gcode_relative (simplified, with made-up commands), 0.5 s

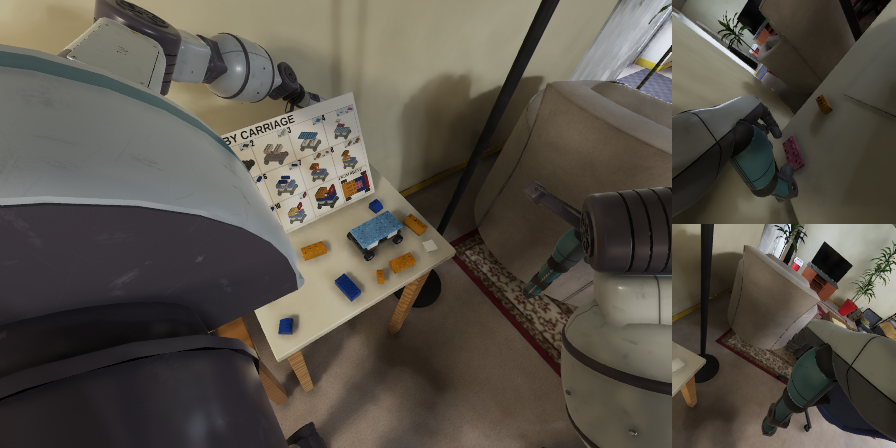R 596 73 1000, 0 0 -100, 100 0 0, 119, tips 21 -14 152, 30 130 154, 6 130 155. L 579 893 782, 8 23 -97, -98 20 -3, 33, tips 23 -21 137, 24 -95 139, 9 -54 93. Base. Head 58 53. Camera 142 63 1457, 31 51 -80, 85 -52 0

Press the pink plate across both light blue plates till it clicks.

T2 G91 G1 X5.6 Y0.9 Z-17.8 A0.0 B0.0 C0.0 S33.1
